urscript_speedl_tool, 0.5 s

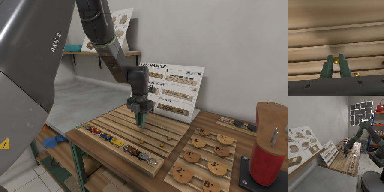R -20 341 549, 0 100 0, 81 0 -58, 14. Base. Camera 381, 0 35 94, 100 1 0

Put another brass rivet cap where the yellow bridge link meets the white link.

speedl(in_tool([-0.176, 0.005, -0.038, 0.00, 0.01, 0.00]), a=5)
rq_move(237)
set_base([0.000, 0.000, 0.000])
